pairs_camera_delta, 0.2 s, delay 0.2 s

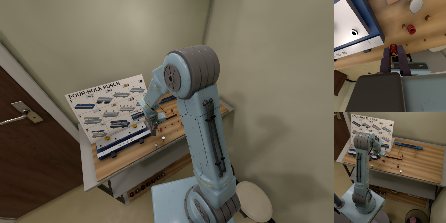R -83 100 693, 0 71 70, 91 -28 29, 14. Head -12 45. Camera 642, 0 -71 -71

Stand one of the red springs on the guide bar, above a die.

position x=-73 y=-3 z=-43 rotation rx=+0.1 ry=-1.3 rz=-1.3 grip=-14 | head pan=+0.1 tilt=+0.0
